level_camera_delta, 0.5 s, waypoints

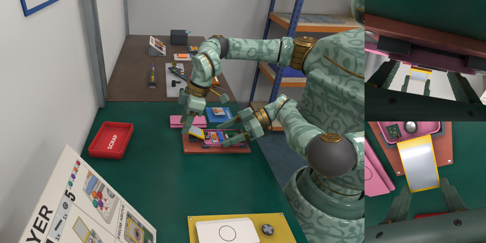R 28 467 678, -25 97 -2, 7 0 -100, 49. L 160 509 688, -86 50 -6, 7 -1 -100, 80. Base. Camera 1338, 2 56 83, 100 -4 0

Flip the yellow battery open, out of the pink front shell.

R496534500499499511491 L499501500500500499490 B500500500
